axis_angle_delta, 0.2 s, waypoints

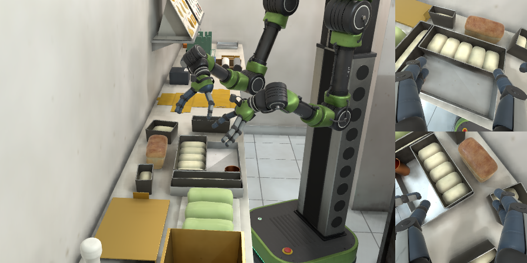R 579 29 148, 45 38 -81, 64 -77 0, 119, tips 0 -69 146, 12 68 147, -12 68 147. L 538 197 128, 74 -9 -67, -12 -99 0, 124, tips 0 71 145, 12 -70 146, -12 -70 146. Base. Camera 1093 1422 726, -32 -85 -41, -94 35 1

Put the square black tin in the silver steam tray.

right position: -2.4 -5.9 0.3; rotation: 0.00 0.00 -1.00 11.5; thumb: 0.0 0.0 0.0; index: 0.0 0.0 0.0; middle: 0.0 0.0 0.0
left position: 2.5 -6.3 -0.3; rotation: -0.01 0.09 -1.00 6.5; gripper: 12.4; thumb: 0.0 -0.1 0.0; index: 0.0 0.0 0.0; middle: 0.0 0.0 0.0
base: 0.0 0.0 0.0
